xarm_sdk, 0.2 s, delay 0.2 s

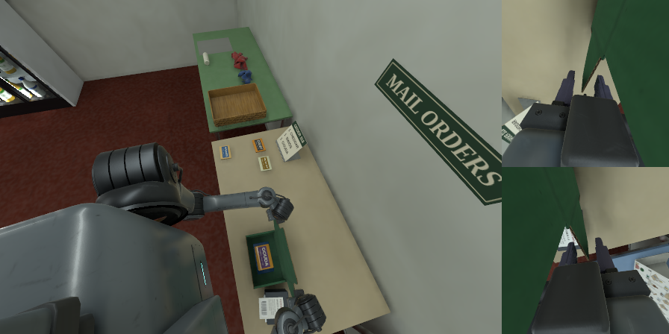R 296 -162 202, -2 -8 -100, 97 -24 0, 37. L 355 184 204, 1 9 -100, -100 10 0, 40. Base. Head 70 62. Camera 182 60 1064, 16 44 -89, 94 -35 0
right.set_servo_cartesian([295.6, -162.1, 202.4, 180.0, 5.0, 75.9])
right.set_gripper_position(338)
left.set_servo_cartesian([355.3, 184.2, 203.5, -179.7, 5.2, -95.5])
left.set_gripper_position(359)
base.move(0.0, 0.0, 0.0)
head.move(69.8, 62.3)

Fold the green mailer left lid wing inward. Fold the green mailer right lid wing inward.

right.set_servo_cartesian([295.7, -162.6, 202.9, 179.9, 5.0, 76.2])
left.set_servo_cartesian([354.8, 183.5, 202.7, -179.8, 5.1, -96.0])
left.set_gripper_position(332)
base.move(0.1, 0.0, 0.0)
